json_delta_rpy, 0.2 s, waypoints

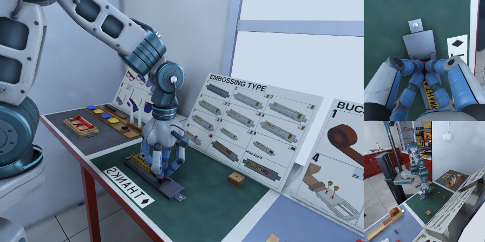R 359 -334 50, 0 0 -100, 21 98 0, 11, tips 0 -15 157, 15 0 157, 0 15 157, -15 0 157. Base. Camera -135 -365 401, 93 -3 -38, 0 -100 7

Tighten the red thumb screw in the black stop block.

{"arm": {"position": {"x": 0.2, "y": 1.0, "z": -3.1}, "rotation": {"roll": 0.0, "pitch": 0.0, "yaw": -31.0}, "grip": 0.08, "thumb": {"thumb_x": 0.0, "thumb_y": -0.8, "thumb_z": 0.7}, "index": {"index_x": 0.8, "index_y": 0.0, "index_z": 0.8}, "middle": {"middle_x": 0.0, "middle_y": 0.5, "middle_z": -0.4}, "ring": {"ring_x": -0.5, "ring_y": 0.0, "ring_z": 0.4}}}
